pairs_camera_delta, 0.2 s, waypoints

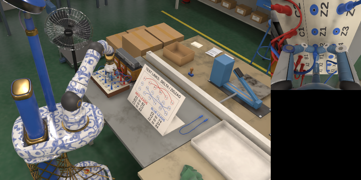R -183 -87 2074, 1 75 66, -100 4 -4, 7, tips 0 -13 132, 9 6 131, -9 6 132. Base. Camera 1359, 1 -76 -65

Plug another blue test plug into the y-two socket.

position x=+0 y=+8 z=+6 rotation rx=-0.1 ry=+0.0 rz=-0.1 grip=-4 thumb thumb_x=+0 thumb_y=+16 thumb_z=-12 index index_x=-19 index_y=-12 index_z=-18 middle middle_x=+21 middle_y=-13 middle_z=-21 | base forward=+0 left=+0 turn_left=+0.0
